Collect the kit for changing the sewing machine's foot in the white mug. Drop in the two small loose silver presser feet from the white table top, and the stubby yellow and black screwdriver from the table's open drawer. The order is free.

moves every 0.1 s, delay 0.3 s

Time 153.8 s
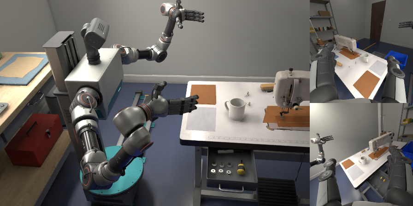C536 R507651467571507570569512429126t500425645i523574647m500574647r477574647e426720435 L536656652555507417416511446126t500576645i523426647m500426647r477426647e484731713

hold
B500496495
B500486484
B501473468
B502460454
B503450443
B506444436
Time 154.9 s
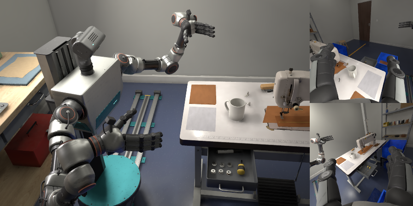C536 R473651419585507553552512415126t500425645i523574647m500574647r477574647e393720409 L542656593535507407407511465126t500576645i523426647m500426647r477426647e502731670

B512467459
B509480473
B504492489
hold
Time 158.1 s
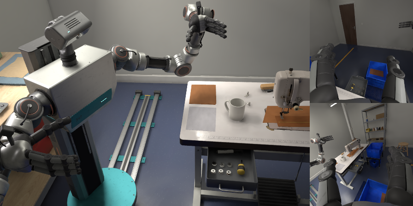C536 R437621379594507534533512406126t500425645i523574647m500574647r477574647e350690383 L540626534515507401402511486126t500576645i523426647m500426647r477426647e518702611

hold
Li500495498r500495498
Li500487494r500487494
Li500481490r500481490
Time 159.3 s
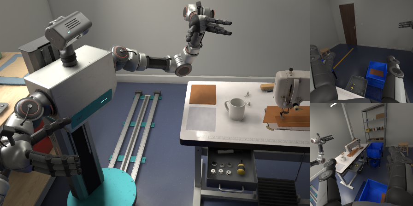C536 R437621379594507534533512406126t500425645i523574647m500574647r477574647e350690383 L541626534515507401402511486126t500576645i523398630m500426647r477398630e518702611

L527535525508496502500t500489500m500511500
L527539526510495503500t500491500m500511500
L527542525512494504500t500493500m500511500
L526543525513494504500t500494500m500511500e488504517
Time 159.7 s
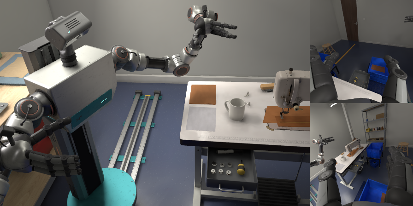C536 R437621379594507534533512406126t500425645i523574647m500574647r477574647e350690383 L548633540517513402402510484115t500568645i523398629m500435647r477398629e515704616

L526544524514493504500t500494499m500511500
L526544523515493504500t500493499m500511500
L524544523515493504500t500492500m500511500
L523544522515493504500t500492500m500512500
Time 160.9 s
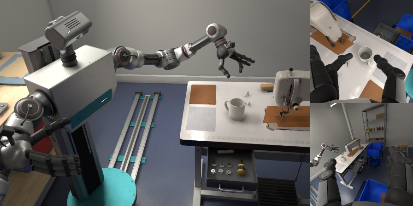C536 R437621379594507534533512406126t500425645i523574647m500574647r477574647e350690383 L584697572535571440409511460051t500540645i523398629m500471647r477397629e503705635

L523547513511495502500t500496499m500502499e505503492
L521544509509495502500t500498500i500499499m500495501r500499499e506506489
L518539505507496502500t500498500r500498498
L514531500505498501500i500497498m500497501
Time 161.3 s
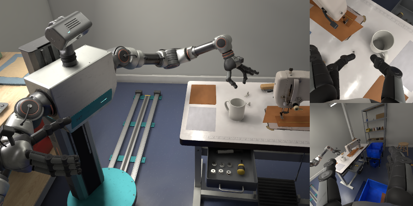C536 R437621379594507534533512406126t500425645i523574647m500574647r477574647e350690383 L594719579535584458412515454038t500532645i523399630m500476646r477399630e504704635

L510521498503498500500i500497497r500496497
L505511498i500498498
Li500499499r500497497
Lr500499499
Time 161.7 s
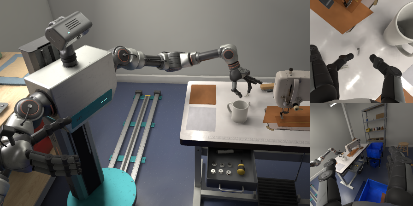C536 R437621379594507534533512406126t500425645i523574647m500574647r477574647e350690383 L602735581535588468414516452040t500530645i523399630m500473647r477400632e506706630

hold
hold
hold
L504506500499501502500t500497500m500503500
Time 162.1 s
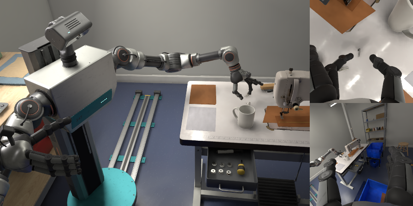C536 R437621379594507534533512406126t500425645i523574647m500574647r477574647e350690383 L602737581535588469414517451040t500530645i523397629m500473647r477397629e507707628

L508512501497502503500t500495500m500505500
L510516500496502504500t500495500m500505500
L510517499496502505500t500495500m500505500
L508515497497501503500t500495500m500505500
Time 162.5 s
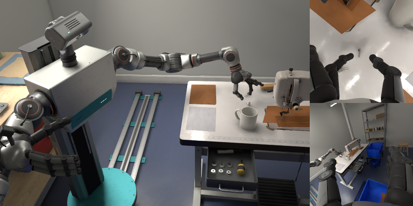C536 R437621379594507534533512406126t500425645i523574647m500574647r477574647e350690383 L603738581534588468414516452039t500529645i523397629m500473647r477397629e508707627

L505513495499500501500t500495500m500505500
L503509497500500500500t500495500m500505500
L502506498t500495500m500505500
L501504499t500495500m500505500
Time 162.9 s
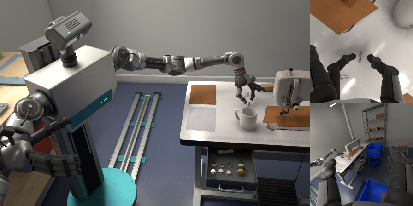C536 R437621379594507534533512406126t500425645i523574647m500574647r477574647e350690383 L607746580527588462412507453025t500523645i523397629m500480647r477397629e511708621

Lt500495500m500505500
L500500500t500495500m500505500
Lt500495500m500505500
Lt500495500m500505500
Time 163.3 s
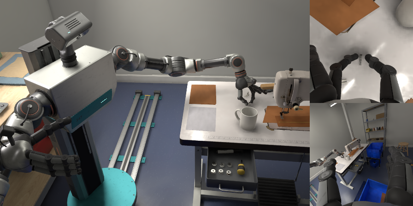C536 R437621379594507534533512406126t500425645i523574647m500574647r477574647e350690383 L608748579527588462412507454016t500518645i523397629m500485647r477397629e512708619

Lt500495500m500505500
Lt500495500m500503500
Lt500497499i500501501m500506497r500501501
Lt500494497i500505505m500513494r500505505
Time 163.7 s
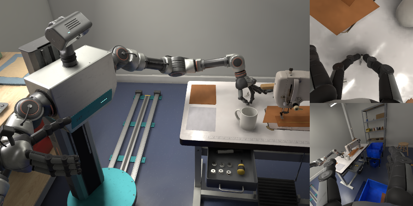C536 R437621379594507534533512406126t500425645i523574647m500574647r477574647e350690383 L608748579528588462412507454004t500512645i523397629m500491647r477397629e512708619

Lt500491495i500506505m500518491r500506505
Li500506505m500516492r500506505
Lt500489495i500506505m500517492r500506505
L500498499i500506505r500506505
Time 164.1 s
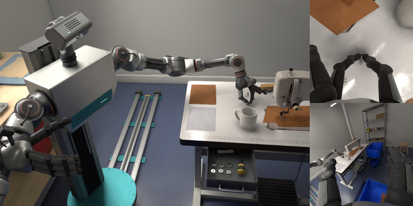C536 R437621379594507534533512406126t500425645i523574647m500574647r477574647e350690383 L608748579528588462412507454001t500511645i523400631m500492647r477400631e512708619

L500489498500497500500i500507505r500507505
L499478497500494500500e500497502
L496470488500489500500
L493467477500484500500i500503502r500503502
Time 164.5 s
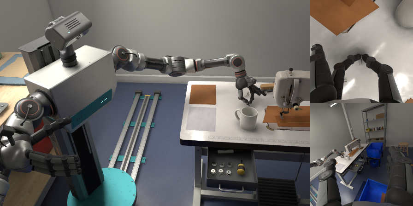C536 R437621379594507534533512406126t500425645i523574647m500574647r477574647e350690383 L608747579528588462412507453001t500511645i523407637m500493647r477407637e512708619

L491468469500481500500i500503502r500504502
L489470464500478501500
L489474461499477501500e509501482
L489478459499476500500r500504502e510503475
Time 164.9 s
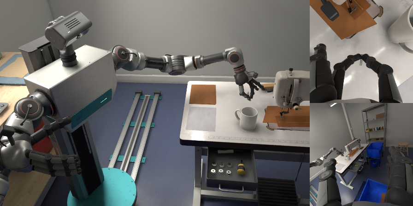C536 R437621379594507534533512406126t500425645i523574647m500574647r477574647e350690383 L607736574534588467421508439001t500511645i523411640m500493647r477411640e512707620

L488481457500477500500e512501470
L488483457500478500500r500504502e514495469
L489487460499482500500e514489474
L490492464499486500500r500503501e512486480
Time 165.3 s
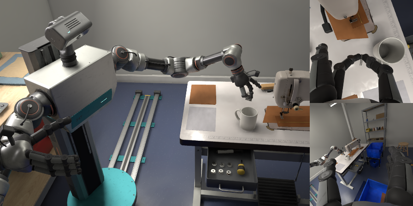C536 R437621379594507534533512406126t500425645i523574647m500574647r477574647e350690383 L602724557543588481447507416001t500511645i523414642m500493647r477416642e515707613

L492501473500490501500e509488486
L495506482500494501500r500503501e505492492
L498505491e502496497
hold
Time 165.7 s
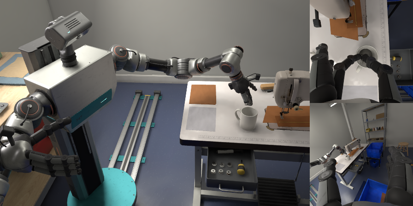C536 R437621379594507534533512406126t500425645i523574647m500574647r477574647e350690383 L596718538547588494475507404001t500511645i523414642m500493647r477420644e521703602

hold
hold
L500511501500499500500
L500520501
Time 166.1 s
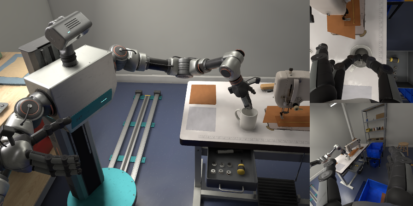C536 R437621379594507534533512406126t500425645i523574647m500574647r477574647e350690383 L595720535547588496478507403001t500511645i523414642m500493647r477422645e522701599

L500520501
L500515500
L500508500
L500502500
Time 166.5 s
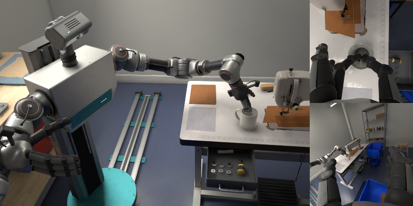C536 R437621379594507534533512406126t500425645i523574647m500574647r477574647e350690383 L595725535547588496479507403001t500511645i523414642m500493647r477422645e521702600

hold
hold
Lt500495498m500509497
L499499500t500499500m500501500
Lt500501500m500499500
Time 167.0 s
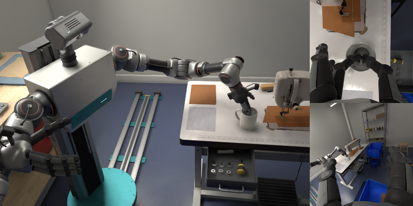C536 R437621379594507534533512406126t500425645i523574647m500574647r477574647e350690383 L595728535547588496479507403001t500511645i523414642m500493647r477422645e520704601

Lt500502500m500499499
Lt500502500m500499499
Lt500503499m500498499
Lt500506500i500493495m500494500r500490495
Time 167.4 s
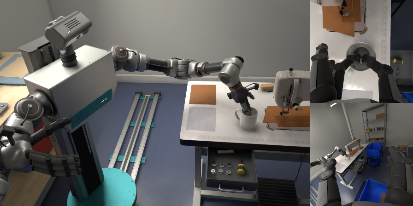C536 R437621379594507534533512406126t500425645i523574647m500574647r477574647e350690383 L595728535547588496479507403004t500512645i523414642m500490647r477422645e520704601

Lt500505500i500489492r500483491
Lt500503500i500488491r500484490
Li500490492r500488491
Lr500491493
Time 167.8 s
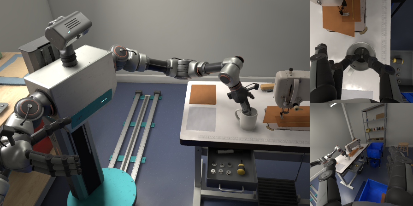C536 R437621379594507534533512406126t500425645i523574647m500574647r477574647e350690383 L595728535547588496479507403011t500516645i523411640m500487647r477417643e520704601

L500498501500499499500t500502500i500496496m500497500r500492494
L501487505500497499500t500508500m500492500
L501477513500495500500t500512500m500488500e504486507
L502480531500491500500t500510500i500499499e501483520
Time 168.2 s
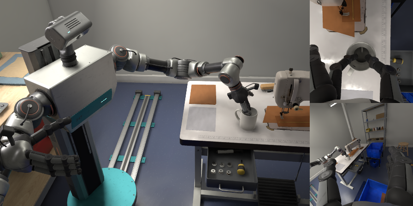C536 R437621379594507534533512406126t500425645i523574647m500574647r477574647e350690383 L595728535547588496479507402016t500518645i523400631m500484647r477400632e520704601

L504489548500487500500e496485530
L506498557500484500500i500499500e492491531
L507504559500482500500
L507508557500481500500
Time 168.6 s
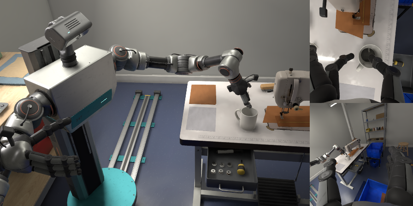C536 R437621378594507534533512406126t500425645i523574647m500574647r477574647e350690383 L596720545548588502490507401037t500528645i523398629m500473647r477398629e521699605

L508510556500481500500
L510514556501482500500
L511518553501483500500
L511522545500486500500
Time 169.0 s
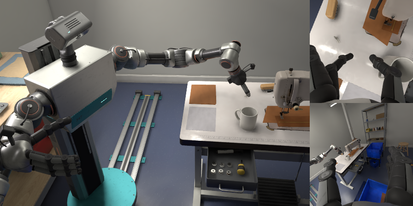C536 R437621379594507534533512406126t500425645i523574647m500574647r477574647e350690383 L599723571546588514518506402040t500530645i523397629m500472647r477398629e517696619

L512523537500489499500
L511522525501492499500e498506500
L508518515501495500500e500508496
L505511506
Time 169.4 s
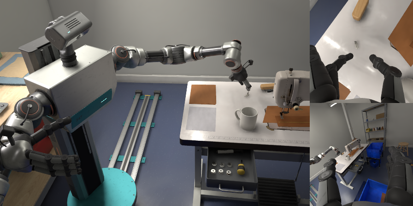C536 R437621379594507534533512406126t500425645i523574647m500574647r477574647e350690383 L604731594541588525541507409040t500530645i523397629m500472647r477398629e513694627

hold
hold
hold
L502506503t500497500m500503500
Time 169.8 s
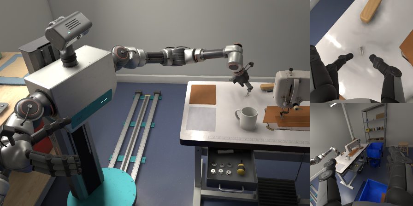C536 R437621379594507534533512406126t500425645i523574647m500574647r477574647e350690383 L607738600539588528547507412040t500530645i523397629m500472647r477398629e513697626

L506513506500502499500t500495500m500506500
L507516507
L507516507500502500500t500495500m500506500
L507515505500502500500t500495500m500506500
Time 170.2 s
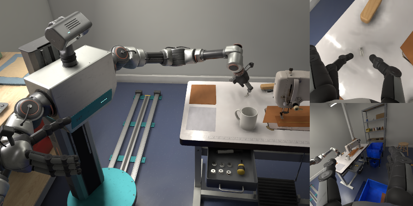C536 R437621379594507534533512406126t500425645i523574647m500574647r477574647e350690383 L608739600540587528546507411038t500529645i523397629m500473647r477398629e513697626

L506512503t500495500m500506500
L504509502t500495500m500506500
L503506502t500495500m500506500
L501503501t500495500m500506500
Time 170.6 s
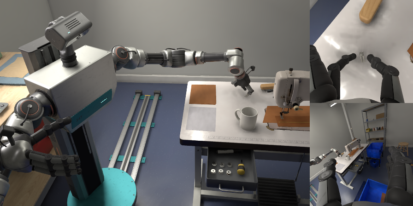C536 R437621379594507534533512406126t500425645i523574647m500574647r477574647e350690383 L611746603541587526543507410025t500523645i523397629m500480647r477398629e513699625

Lt500495500m500506499
Lt500495500m500506499
Lt500496500m500505500
Lt500495500m500505500
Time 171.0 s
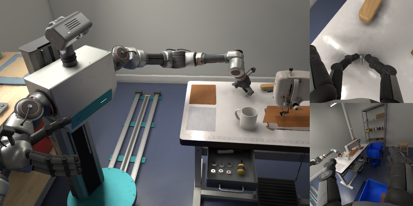C536 R437621379594507534533512406126t500425645i523574647m500574647r477574647e350690383 L612749603541587526543507410012t500517645i523397629m500487647r477398629e513699624

Lt500495500m500505500
Lt500498499m500504498
Lt500495497i500503502m500510494r500503502
Lt500491495i500506505m500516491r500506505
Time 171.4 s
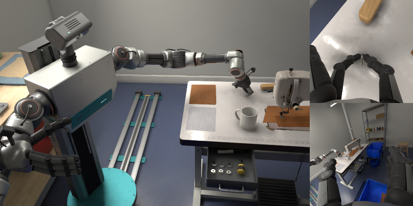C536 R437621379594507534533512406126t500425645i523574647m500574647r477574647e350690383 L612748604541587526543507410004t500513645i523397629m500492647r477398629e513699624

Li500506505r500506505
Lt500490496i500506505m500514493r500506505
Li500506505r500506505
L500498500i500507505r500507505
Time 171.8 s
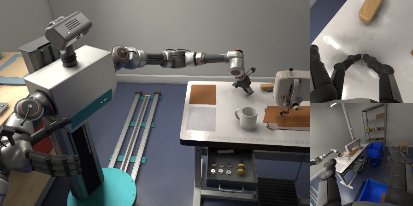C536 R437621379594507534533512406126t500425645i523574647m500574647r477574647e350690383 L612748604541587526543507410001t500513644i523400632m500494646r477401632e513699624

L499489497500502500500i500507505r500506504
L498479492500505500500
L495474478500509500500i500504503r500504502
L492472465500513500500i500502501r500504502
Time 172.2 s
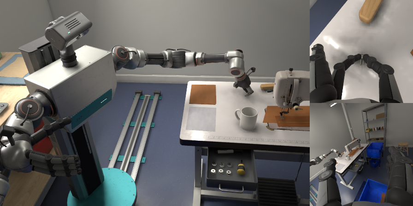C536 R437621379594507534533512406126t500425645i523574647m500574647r477574647e350690383 L612748603541587526543507410001t500512644i523409638m500494646r477409639e513699624

L490473457500516500500i500501500r500504502
L489476453500518501500i500499499r500505502
L489478452500520501500
L489479452500521501500r500505502e505503488
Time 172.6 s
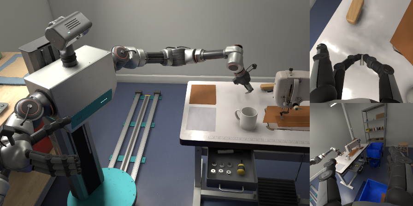C536 R437621379594507534533512406126t500425645i523574647m500574647r477574647e350690383 L609736592545587520528507404001t500512644i523414642m500494646r477415642e513697625

L489481451500521500500
L489483450499520500500
L489484450499519501500
L489486451500518501500
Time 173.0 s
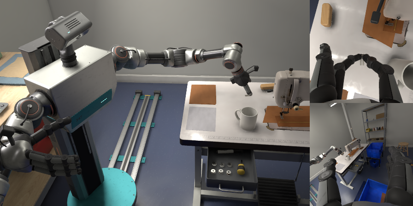C536 R437621379594507534533512406126t500425645i523574647m500574647r477574647e350690383 L605727573548587507501508400001t500512644i523416643m500494646r477419644e516696621

L490491454500515500500
L491495460499512500500
L493502470499508500500
L496507480500505500500
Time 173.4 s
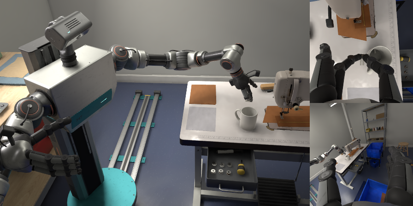C536 R437621379594507534533512406126t500425645i523574647m500574647r477574647e350690383 L599719547547588492469508405001t500512644i523416643m500494646r477421644e519696613

L498505490
hold
L500500500499500500500
hold
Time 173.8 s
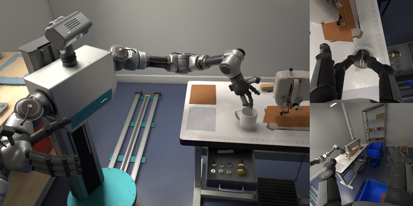C536 R437621379594507534533512406126t500425645i523574647m500574647r477574647e350690383 L596720535546588486459508409001t500512644i523416643m500494646r477421644e521698606

L500502500
L499510500
L498519501e496511501
L499520501
